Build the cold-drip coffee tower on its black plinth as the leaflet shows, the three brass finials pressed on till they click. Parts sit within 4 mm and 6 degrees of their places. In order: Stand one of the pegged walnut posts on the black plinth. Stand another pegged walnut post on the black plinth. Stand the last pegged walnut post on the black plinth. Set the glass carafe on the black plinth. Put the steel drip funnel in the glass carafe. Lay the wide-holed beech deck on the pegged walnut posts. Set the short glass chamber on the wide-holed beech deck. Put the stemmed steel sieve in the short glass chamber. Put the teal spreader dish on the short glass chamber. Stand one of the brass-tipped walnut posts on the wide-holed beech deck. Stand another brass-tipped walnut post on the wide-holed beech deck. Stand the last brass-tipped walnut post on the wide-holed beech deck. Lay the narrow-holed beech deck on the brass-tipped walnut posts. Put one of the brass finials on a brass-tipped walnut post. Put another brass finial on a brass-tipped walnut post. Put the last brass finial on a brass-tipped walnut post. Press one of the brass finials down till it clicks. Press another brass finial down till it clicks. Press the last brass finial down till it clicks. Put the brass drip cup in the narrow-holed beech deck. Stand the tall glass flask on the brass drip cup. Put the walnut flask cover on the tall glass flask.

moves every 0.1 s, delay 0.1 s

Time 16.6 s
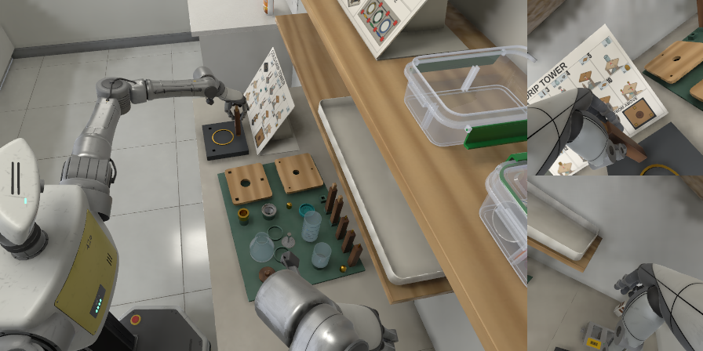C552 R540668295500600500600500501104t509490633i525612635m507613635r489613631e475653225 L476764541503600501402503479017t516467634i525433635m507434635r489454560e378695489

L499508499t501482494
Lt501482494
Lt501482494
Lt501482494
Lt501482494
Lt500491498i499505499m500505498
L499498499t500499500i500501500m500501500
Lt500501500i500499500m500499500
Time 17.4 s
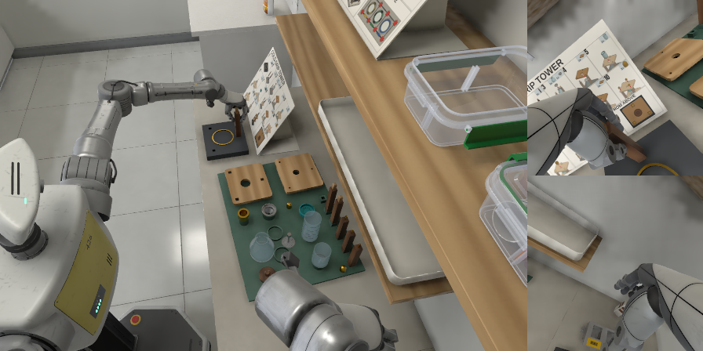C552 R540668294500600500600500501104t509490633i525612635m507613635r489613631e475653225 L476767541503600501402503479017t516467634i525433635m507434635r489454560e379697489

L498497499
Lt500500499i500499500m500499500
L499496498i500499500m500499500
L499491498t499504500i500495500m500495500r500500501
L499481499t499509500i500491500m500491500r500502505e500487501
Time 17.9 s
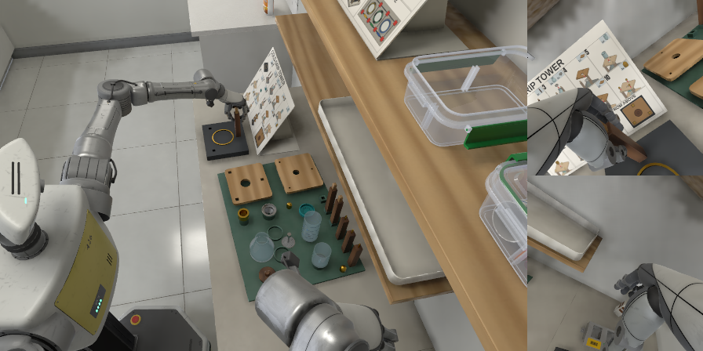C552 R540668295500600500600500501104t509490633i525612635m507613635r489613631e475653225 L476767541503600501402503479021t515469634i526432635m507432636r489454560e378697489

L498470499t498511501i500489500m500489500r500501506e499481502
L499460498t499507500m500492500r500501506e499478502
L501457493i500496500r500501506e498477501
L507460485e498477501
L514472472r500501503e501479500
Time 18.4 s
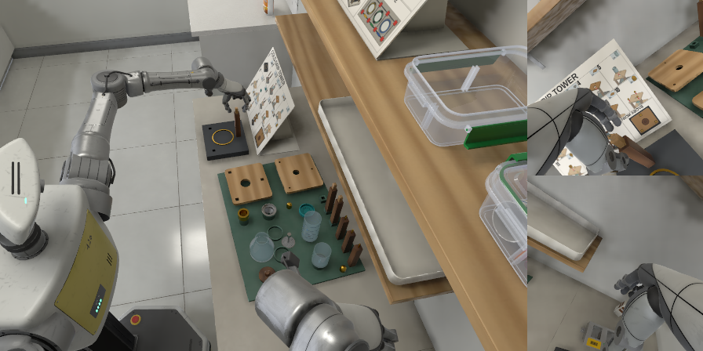C552 R540668295500600500600500501104t509490633i525612635m507613635r489613631e475653224 L476751541503600501402503479044t514480634i526419635m507419636r489456568e376687490

L523484460
L530491454500500499500
L533498453
L534502454
L535505456
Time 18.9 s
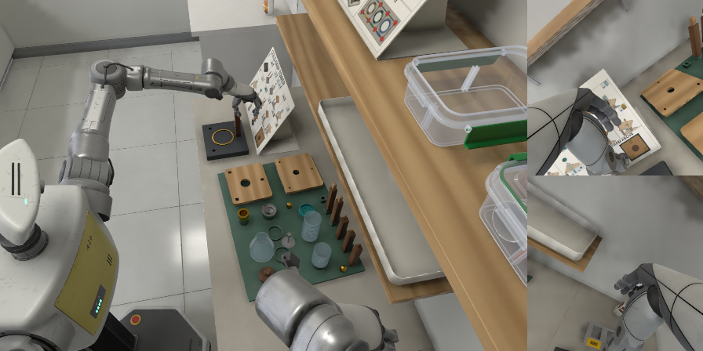C552 R540668294500600500600500501104t509490633i525612635m507613635r489613631e475653225 L489744522503600502402503478045t514480634i526419635m507419636r489457571e380678490

L536508458499499499500
L537509460
L538511461500499498500
L539512460500499498500
L539513460
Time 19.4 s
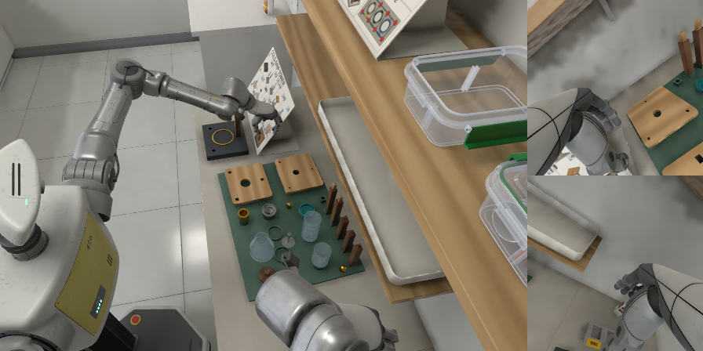C552 R540668295500600500600500501104t509490633i525612635m507613635r489613631e475653225 L511749499504600501403504477045t514480634i526419635m507419636r489457571e398687490

L540512460500499499500
L540512460
L540512460500499498500
L540512462
L540512462
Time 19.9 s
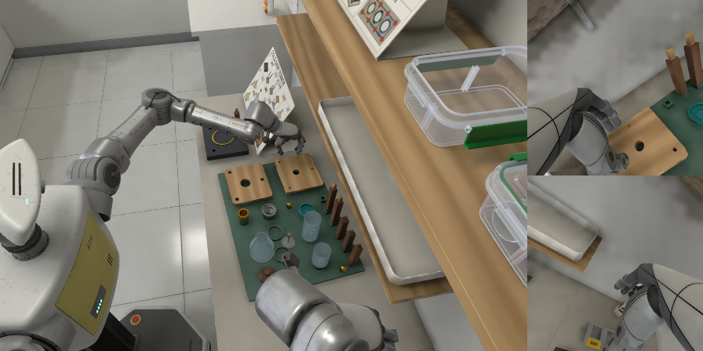C552 R540668294500600500600500501104t509490633i525612635m507613635r489613631e475653225 L531756481505600501403505475045t514480634i526419635m507419636r489457571e415705486

L540511462501499499500
L540511462
L539511463
L537511465
L531509470500500498500
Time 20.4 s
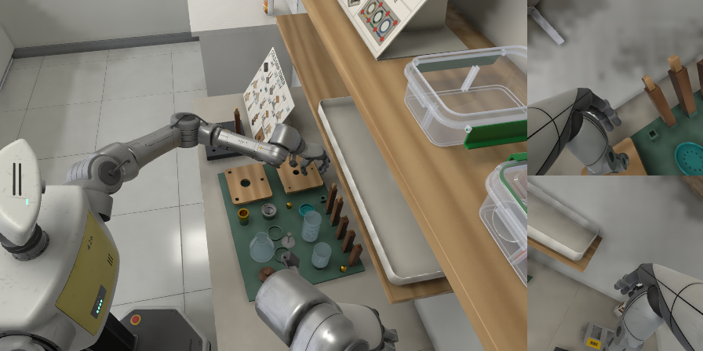C552 R540668294500600500600500501104t509490633i525612635m507613635r489613631e475653225 L553762463505600502404506474045t514480634i526419635m507419636r489457571e438719473

L522507477
L512504487
L504501495
hold
hold
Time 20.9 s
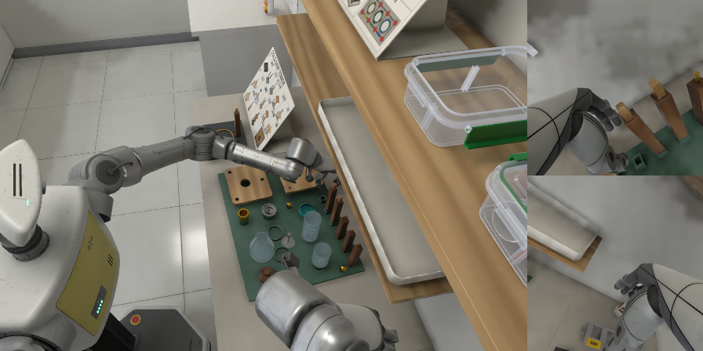C552 R540668294500600500600500501104t509490633i525612635m507613635r489613631e475653225 L564766453507600502404507474045t514480634i526419635m507419636r489457571e448723464

hold
L499499499
hold
L498499500
hold
hold
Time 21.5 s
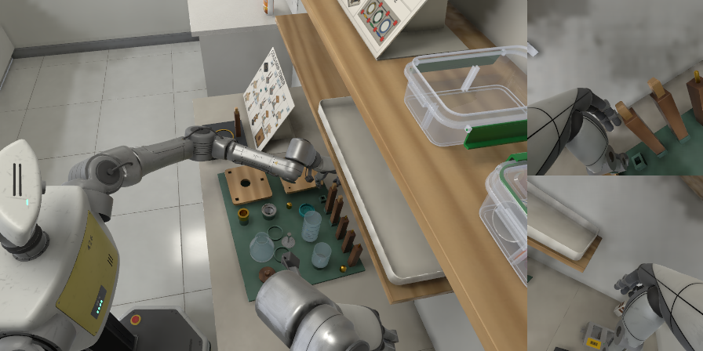C552 R540668294500600500600500501104t509490633i525612635m507613635r489613631e475653225 L564766453507600502404507474045t514480634i526419635m507419636r489457571e448723464

L499499499
hold
L500499498t500499501i500502500m500502500
L501499492500499500500t501495501i500505500m500506500
L502500486t501495500i500505500
L503501482t501494500i500505500m500506500
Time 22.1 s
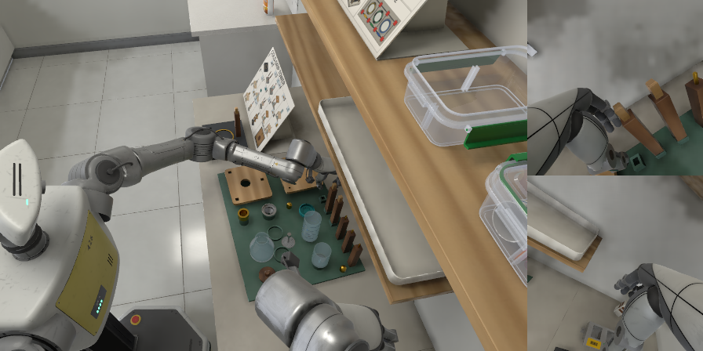C552 R540668294500600500600500501104t509490633i525612635m507613635r489613631e475653225 L564766451507600501404507473038t514477635i526423635m507423636r489457571e449724463

L503502482t501495500i500505500m500505500
L503502483t501496500
L503501485t500495499i500503499m500503499
L501500490t500499500i500501500m500500499
hold
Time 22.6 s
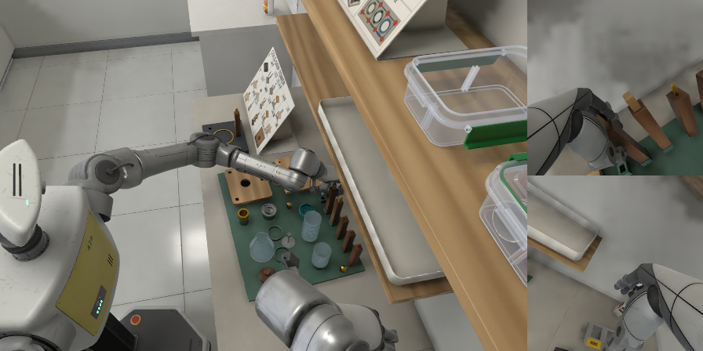C552 R540668294500600500600500501104t509490633i525612635m507613635r489613631e475653225 L567768443507600502404507473024t515470634i526429635m507429635r489457571e452726459

Lm500499500
L499498500
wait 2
Lt501496500i500504500m500502501
Lt501494500i500505500m500504501
Li500505500m500505500
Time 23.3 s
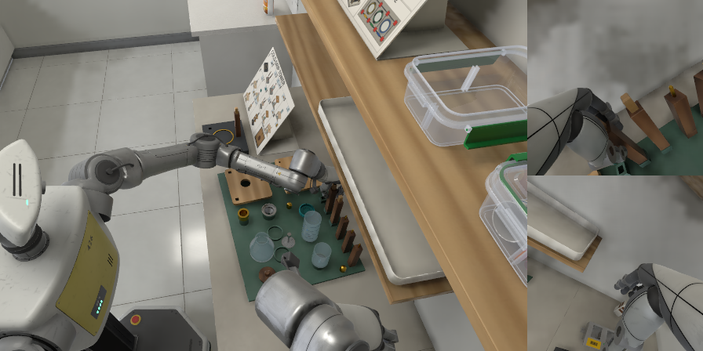C552 R540668294500600500600500501104t509490633i525612635m507613635r489613631e475653225 L567768443507600502404507473022t515469634i526431636m507429635r489457571e452726458

Lt500499500i500501500m500506500
Lt501495499i500503499m500502499
Lt501487496i499506498m500505497r500499498
Lt502479493i498509497m499507496r500500497
Lt502478493i498510497m499509496r500500497
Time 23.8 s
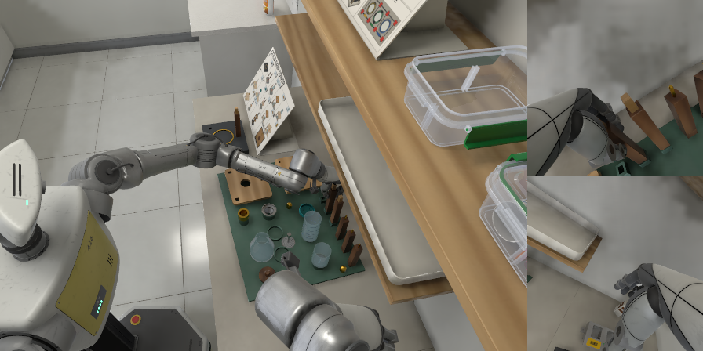C552 R540668294500600500600500501104t509490633i525612635m507613635r489613631e475653225 L567768443507600502404507473017t516467634i526433635m507432635r489456570e452726458

L499495499t502480493r500500497
L499490499t502480493r500500497
L499486500t502480493r500500497
L498484500t502480493i499511496r500499497e505490501
L498487499t501480493r500499497
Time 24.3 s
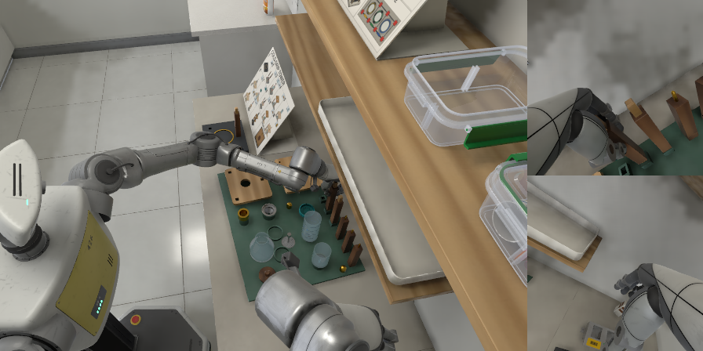C552 R540668294500600500600500501104t509490633i525612635m507613635r489613631e475653225 L567764443507600502404507473017t516465634i525433636m506432635r489456565e453725459

L499492499t501480493r500499497
Lt501480494r500499497
Lt501480494
Lt501480493r500499499
L494497502t501480493i498510497r500499499
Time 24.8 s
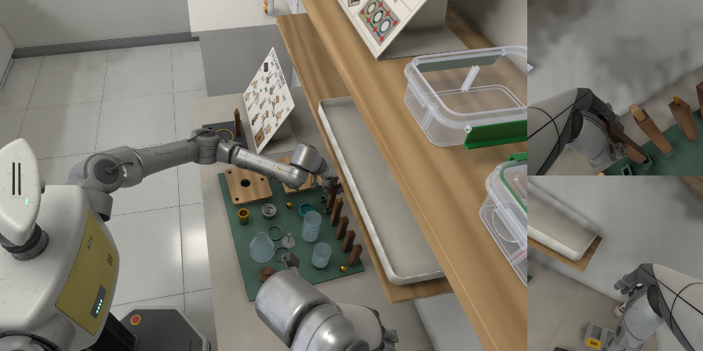C552 R540668294500600500600500501104t509490633i525612635m507613635r489613631e475653225 L567762443507600502404507473017t516466634i526433635m506433635r489455561e453723460

L485495508t501480493
L474493516t501480493
L464492522t501480493
L458491527t501480493
L454491529500500501500t501480493
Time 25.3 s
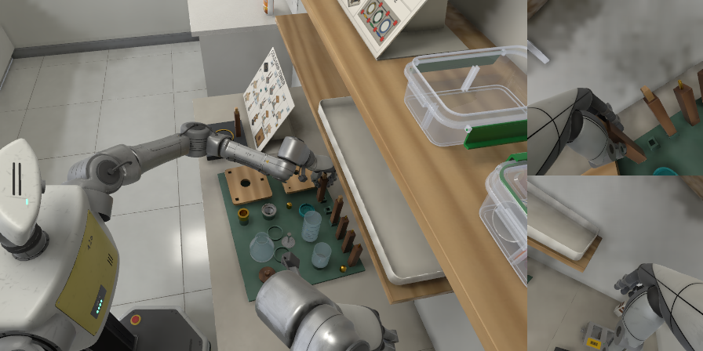C552 R540668294500600500600500501104t509490633i525612635m507613635r489613631e475653224 L555759450507600502404508473017t516466634i526433635m506432635r489454560e444722467

L453492530t501480493
L453493530t501480493e456481528
L453494530t501480493e454477526
L452495530t501480493
L452496530t501480493
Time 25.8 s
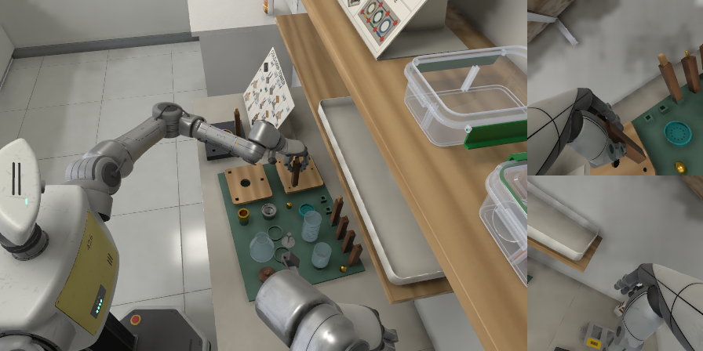C552 R540668295500600500600500501104t509490633i525612635m507613635r489613631e475653225 L529756467507600502404508473017t516466634i526433635m506432635r489454560e415711484

L452498530499501501500t501480493
L452499531t501480493
L452500531t501480493
L453500529t500480493i498511496
L453500529t500480493
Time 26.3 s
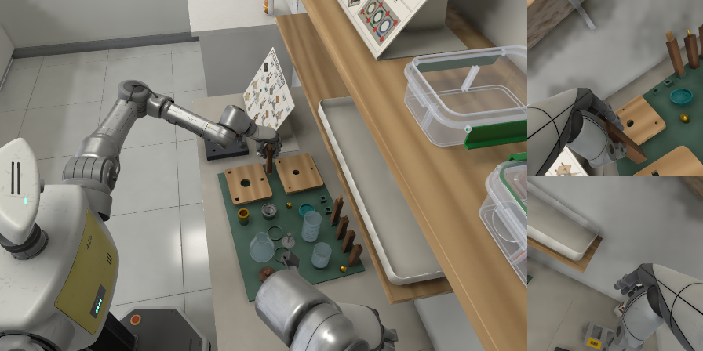C552 R540668295500600500600500501104t509490633i525612635m507613635r489613631e475653225 L507756481507600501404507474017t516466634i526433635m506432635r489454560e394698490

L453501529500501500500t500480493
L452502530t500480494
L452501530t500480494
L452500530t500480493
L452500530t500480493i499511497e463493492
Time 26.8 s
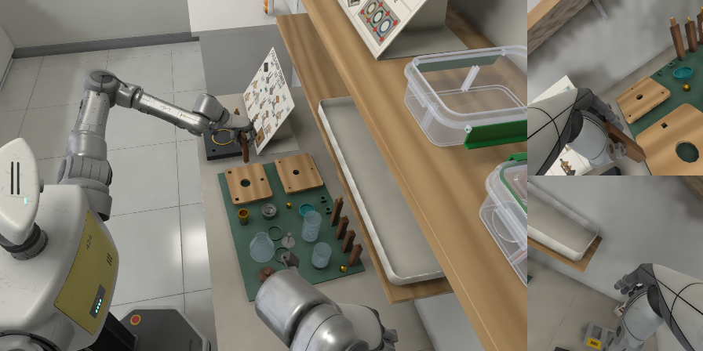C552 R540668294500600500600500501104t509490633i525612635m507613635r489613631e475653225 L483756496508600501403508475017t516466634i525433635m506433635r489454560e370687488

L453499530t500480493e461504489
L453499530501501501500t500480493m500509497e461520486
L453499530t500480493e464529484
L456500527500500501500t500480493e469532483
L461503524t500480493e477533484
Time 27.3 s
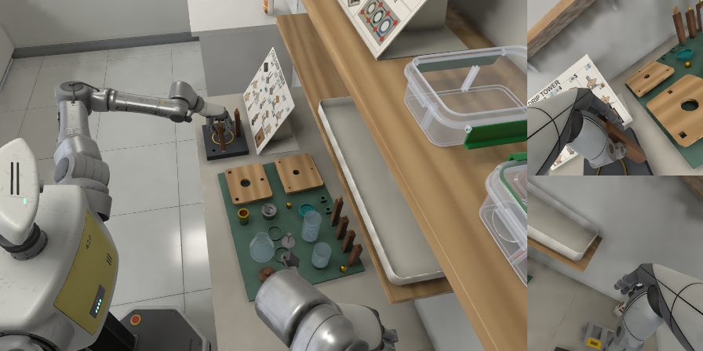C552 R540668295500600500600500501104t509490633i525612635m507613635r489613631e475653225 L456756513507600501403507476017t516466634i526433635m507433635r489454560e345695479

L473508516t500480493e487528488
L488513506t500480493e497519494
L497512500t500480493
L500506498t500480493
Lt500480493
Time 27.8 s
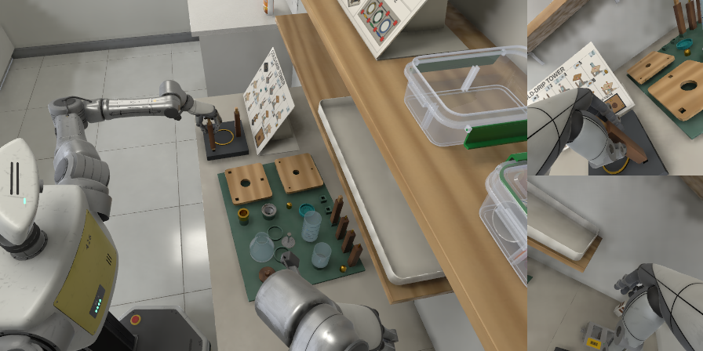C552 R540668295500600500600500501104t509490633i525612635m507613635r489613631e475653225 L449761518507600501403507476017t516466634i526433635m507433635r489454560e342704476

L499499499t500480493
Lt500480493
L499500500t500480493
L499503500t500480493
L499505500t500480493
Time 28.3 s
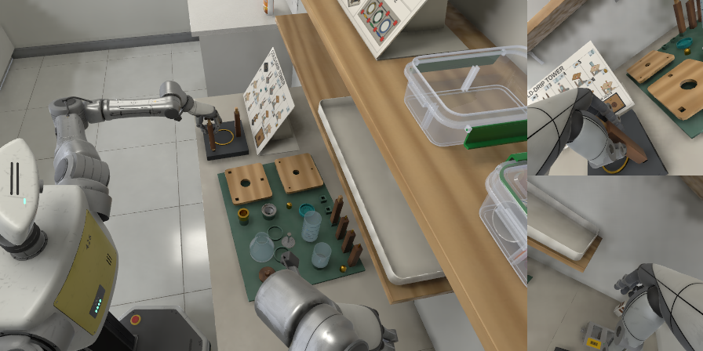C552 R540668294500600500600500501104t509490633i525612635m507613635r489613631e475653225 L449762518506600501403507476017t516466634i526433635m507433635r489454560e342704476

L499506500t500480493
L499507499t500480493
L499509499t500480493
L499508499t500480493
L499504499t500480493
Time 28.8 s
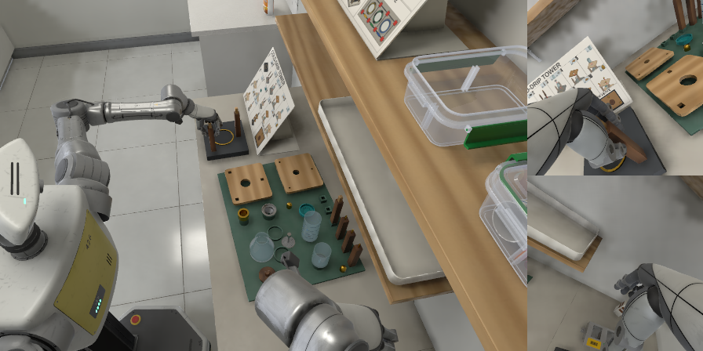C552 R540668294500600500600500501104t509490633i525612635m507613635r489613631e475653225 L449766518506600501403506475017t516466634i526433635m507433635r489454560e343706475

Lt500480493
Lt500480493
Lt500480493
Lt500490497i499505498m500504498
L499498499t500500501i500501500m500501500
Lt500501500i500499500m500499500
L499498499i500499500
L499497499t500500499i500499500m500499500
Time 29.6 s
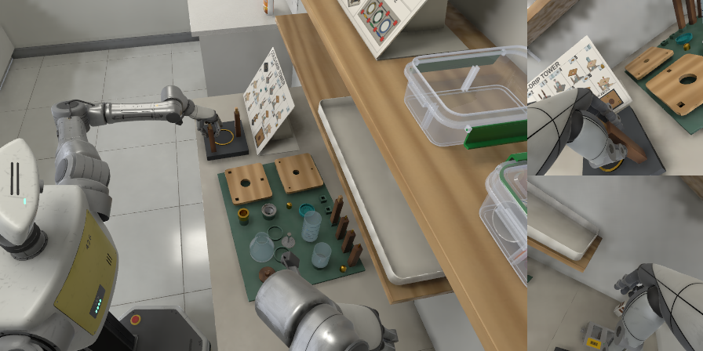C552 R540668294500600500600500501104t509490633i525612635m507613635r489613631e475653225 L449767518506600501403506476020t515468635i526432636m507431636r489454560e343707475

Li500499500m500499500
L499491499t499504500i500495500m500495500r500500501
L499483499t499507500i500492500m500492500r500502505
L499472499t498510500i499490500m500490500r500503507
L499462499t499508500i499492500r500502507e500493502
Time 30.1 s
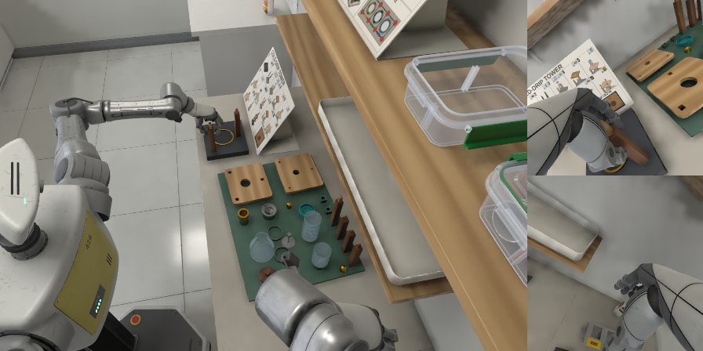C552 R540668295500600500600500501104t509490633i525612635m507613635r489613631e475653225 L449762518507600501403507476032t515473634i526425636m507424636r489455563e342705475

L502458496r500501506e502500501
L507460491
L516469482
L529482472r500500501
L538494467
